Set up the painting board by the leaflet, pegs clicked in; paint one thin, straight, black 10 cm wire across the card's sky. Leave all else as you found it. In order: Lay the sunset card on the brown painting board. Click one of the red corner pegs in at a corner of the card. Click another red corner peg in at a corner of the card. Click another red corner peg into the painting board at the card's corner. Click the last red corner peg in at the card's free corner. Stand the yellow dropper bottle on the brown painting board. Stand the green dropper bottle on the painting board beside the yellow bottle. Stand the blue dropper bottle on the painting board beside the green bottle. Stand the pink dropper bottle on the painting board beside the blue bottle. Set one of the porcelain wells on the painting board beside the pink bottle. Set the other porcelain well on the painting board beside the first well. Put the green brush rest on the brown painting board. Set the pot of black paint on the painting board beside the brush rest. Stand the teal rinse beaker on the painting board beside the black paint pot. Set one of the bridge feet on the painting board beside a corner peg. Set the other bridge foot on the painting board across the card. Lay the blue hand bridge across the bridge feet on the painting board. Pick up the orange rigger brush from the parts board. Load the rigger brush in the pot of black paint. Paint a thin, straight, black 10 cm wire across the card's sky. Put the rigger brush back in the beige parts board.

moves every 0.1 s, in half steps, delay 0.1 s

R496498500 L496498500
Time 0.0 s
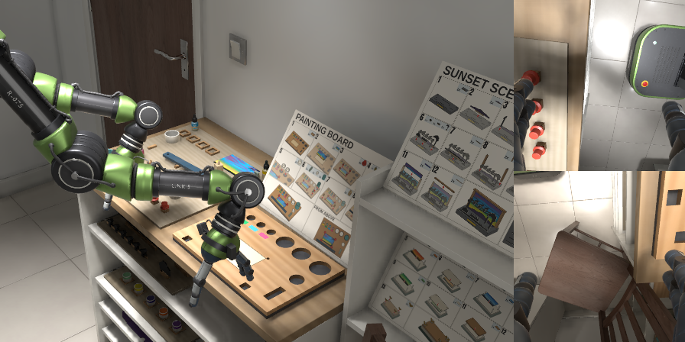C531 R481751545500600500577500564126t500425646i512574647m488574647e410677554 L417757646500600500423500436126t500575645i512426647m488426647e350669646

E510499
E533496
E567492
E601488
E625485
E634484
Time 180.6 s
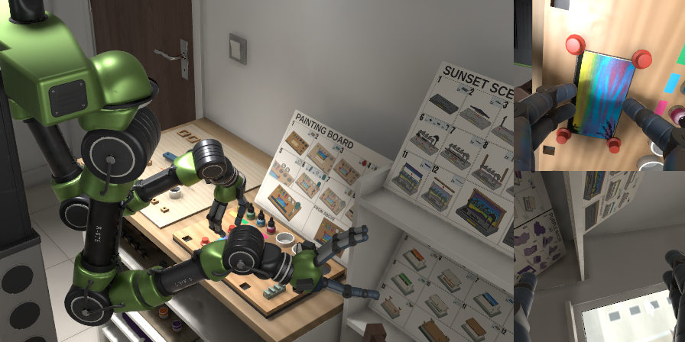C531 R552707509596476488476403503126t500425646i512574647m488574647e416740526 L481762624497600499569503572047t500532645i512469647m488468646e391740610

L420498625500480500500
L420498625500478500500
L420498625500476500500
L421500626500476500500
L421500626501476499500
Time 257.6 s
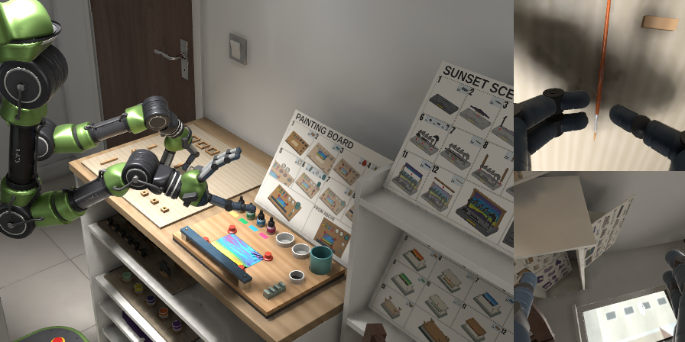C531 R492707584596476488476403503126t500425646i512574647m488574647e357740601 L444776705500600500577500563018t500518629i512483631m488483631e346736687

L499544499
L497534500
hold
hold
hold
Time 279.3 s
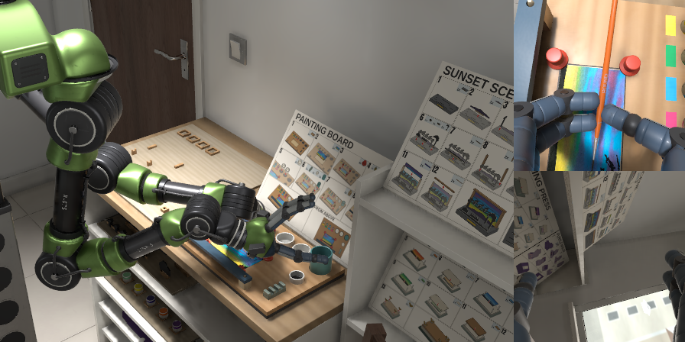C531 R530707536596476488476403503126t500425646i512574647m488574647e394740554 L487771619469587540578499562001t500510629i512492630m488492630e409717615

hold
L494498503
L491498505
L488498511
L485498517
L479498522
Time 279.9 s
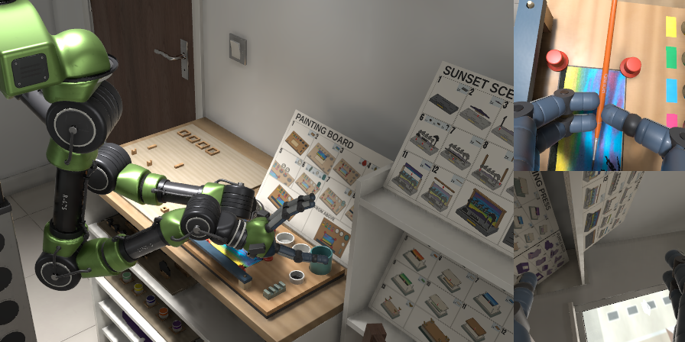C531 R530707536596476488476403503126t500425646i512574647m488574647e394740554 L486771620469587539578499562001t500510629i512492630m488492630e407718616

L478498526
L474498527
L474498530
L474498530
L474498530
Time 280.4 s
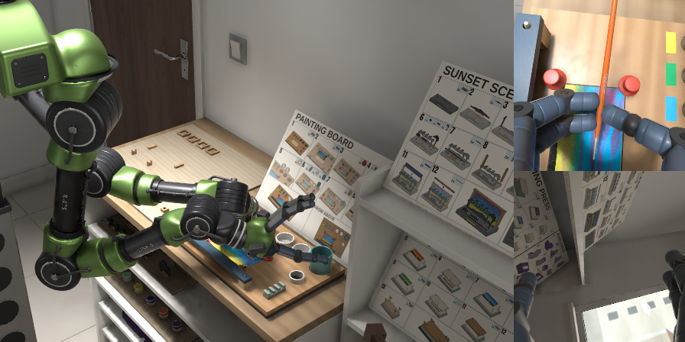C531 R530707536596476488476403503126t500425646i512574647m488574647e394740554 L482771625469587539578499562001t500510629i512492630m488492630e402723619

L474500530t500496497i500503498
L474500530
L474500530
L475498529
L474498530
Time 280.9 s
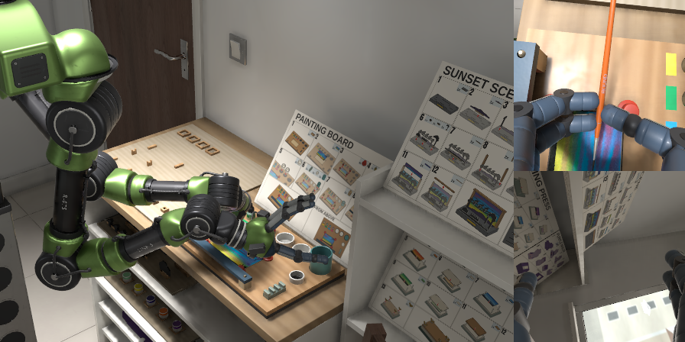C531 R530707536596476488476403503126t500425646i512574647m488574647e394740554 L477771631469587539578499562001t500510629i512492630m488492630e397727622

L474498530
L474500530
L475498529
L478500523
L484498518
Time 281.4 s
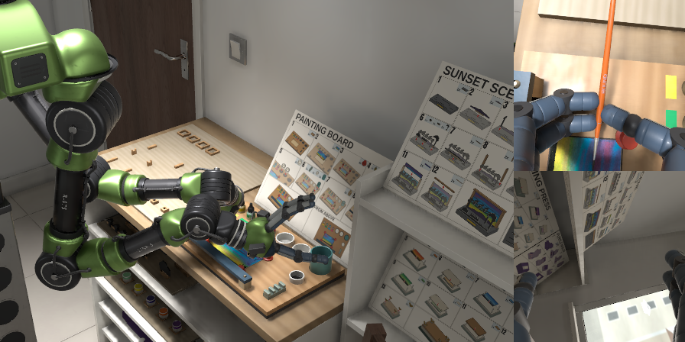C531 R530707536596476488476403503126t500425646i512574647m488574647e394740554 L473771637469587539578499562001t500510629i512492630m488492630e392731625

L488494511
L493488507
L496476504
L499466501
L504450499
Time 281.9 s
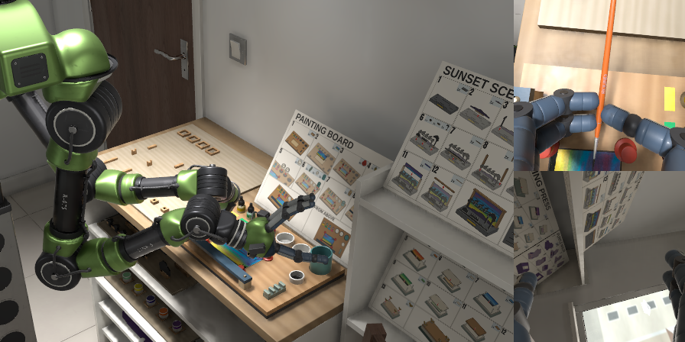C531 R530707536596476488476403503126t500425646i512574647m488574647e394740554 L471769639469587539578499562001t500510629i512492630m488492630e391731626

L511438495
L520434492
L523440492
L519456494
L509476497
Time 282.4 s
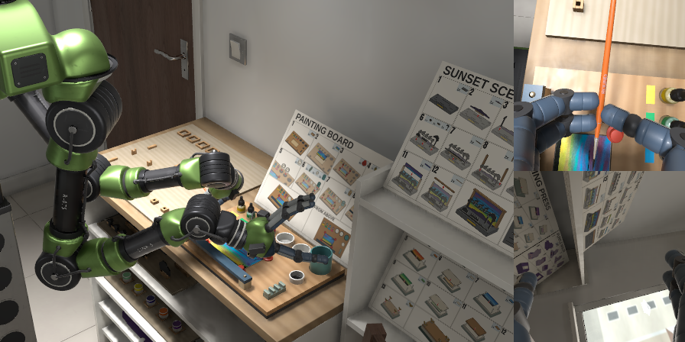C531 R530707536596476488476403503126t500425646i512574647m488574647e394740554 L474758638469587539578499562001t500510629i512492630m488492630e396728625

hold
hold
hold
L488498519497498497500
L479498542493498496500
L465498577489494491500
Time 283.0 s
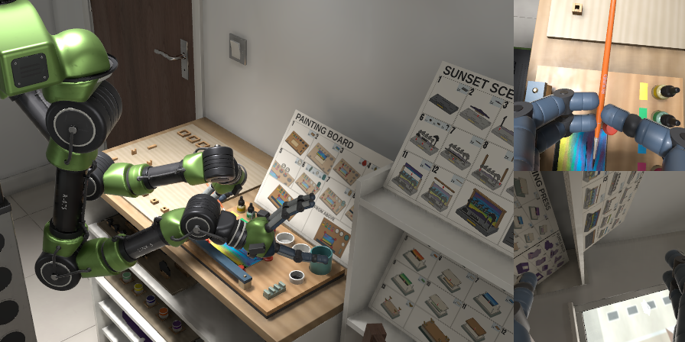C531 R530707536596476488476403503126t500425646i512574647m488574647e394740554 L475756639470587539578499562001t500510629i512492630m488492630e395729626

L454498600486494488500
L447498619485490487500
L442498626483490485500
L441498627483488485500
L439500628482488484500
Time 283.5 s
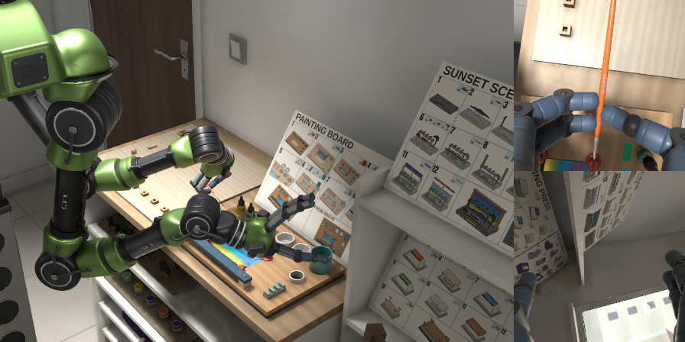C531 R530707536596476488476403503126t500425646i512574647m488574647e394740554 L466756659475593528575500567001t500510629i512492630m488492630e385735636

L439504628485488484500
L439508628484488482500
L441516627485488484500
L441526627484488483500
L444540621486488483500
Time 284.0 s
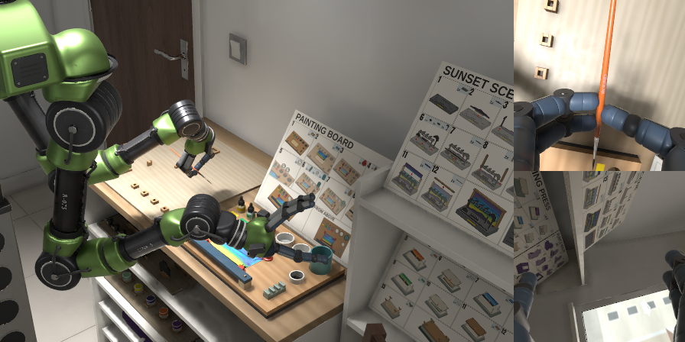C531 R530707536596476488476403503126t500425646i512574647m488574647e394740554 L455758684484598515569500573001t500510629i512492630m488492630e374739644

L447554613485490481500
L455574595486494483500
L464588575486498483500
L474588549489502486500
L485576525493504490500
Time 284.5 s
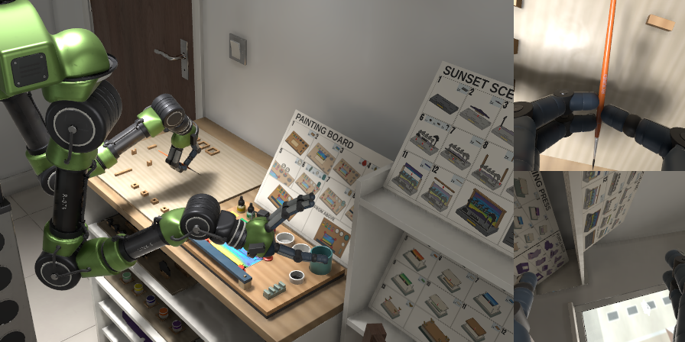C531 R529707536596476488476403503126t500425646i512574647m488574647e394740554 L447771704495600504565501576001t500510629i512492630m488492630e365740648

L493558510496504493500
L496540501
L499522499
hold
hold
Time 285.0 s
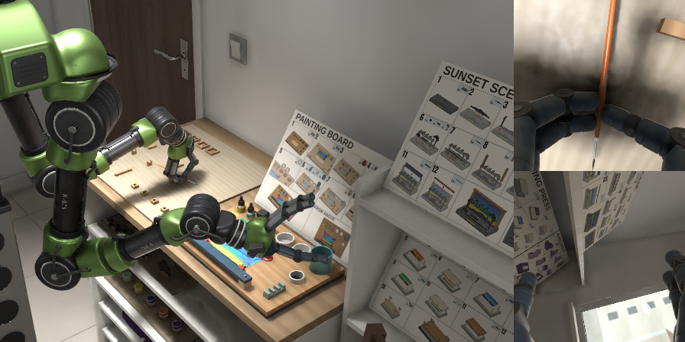C531 R529707536596476488476403503126t500425646i512574647m488574647e394740554 L445781706499600501567500575001t500510628i512492630m488492630e363741647

hold
hold
Lt500498499i500502499m500502499
Lt500501500i500501500m500501500
Lt500502500i500498500m500498500
Lt500503500i500497500m500497500
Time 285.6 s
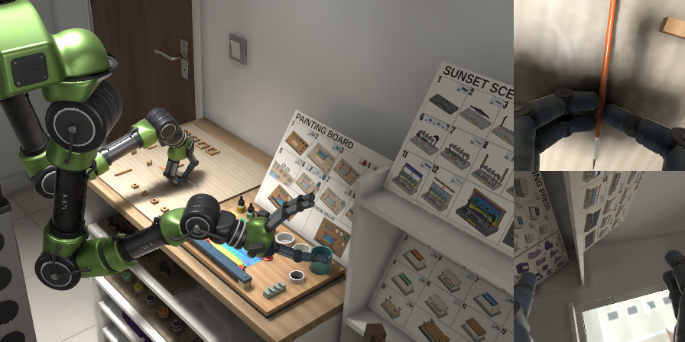C531 R529707536596476488476403503126t500425646i512574647m488574647e394740554 L446782706499600501567500575003t500512629i512491630m488491630e363741647

Lt500503500i500496500m500495500
Lt500503500i500496500
Lm500497500
Lt500502500i500498500m500498500
L497490500
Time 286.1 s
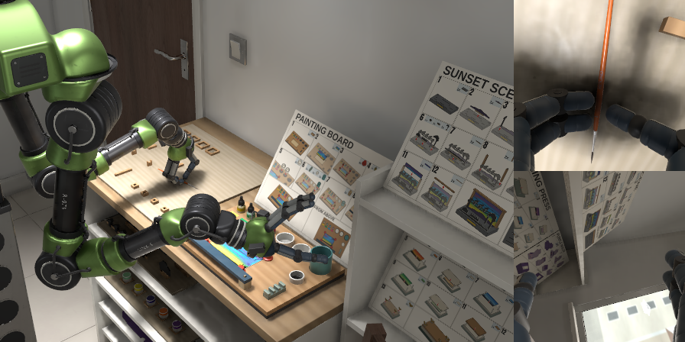C531 R529707536596476488476403503126t500425646i512574647m488574647e394740554 L446782706499600501567500575012t500515629i512486630m488486630e363741647

L497472500
L496446498t500508500i500491500m500491500
L492416494t500513500i500486500m500486500
L482394487
L474380478
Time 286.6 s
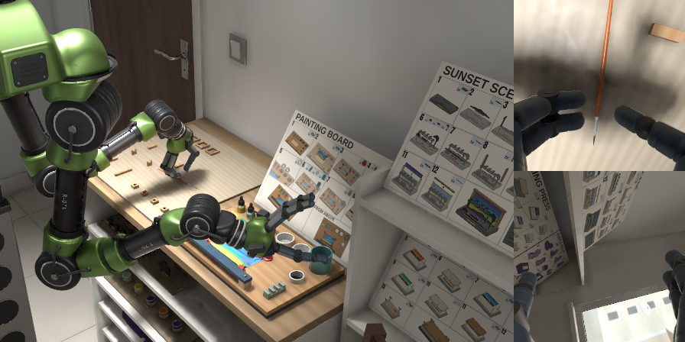C531 R529707536596476488476403503126t500425646i512574647m488574647e394740554 L445771705499600501567500575034t500526629i512475630m488475630e364741647

L468386475
L470404476
L478434482
L488462490
hold
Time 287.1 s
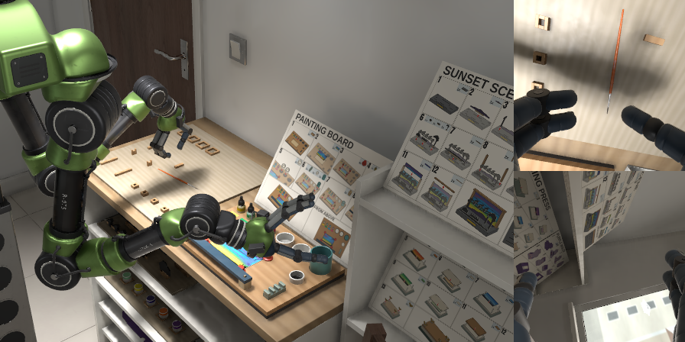C531 R529707536596476488476403503126t500425646i512574647m488574647e394740554 L440753702499600501567499575040t500529629i512472630m488472630e365741648

hold
hold
hold
hold
hold
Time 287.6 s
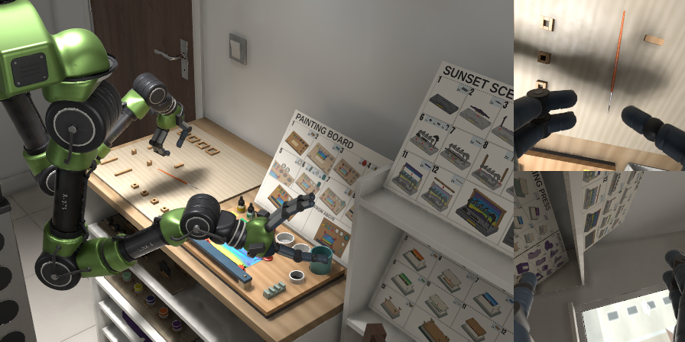C531 R529707536596476488476403503126t500425646i512574647m488574647e394740554 L440753701499600501567500575040t500529629i512472630m488472630e365740648

hold
hold
hold
hold
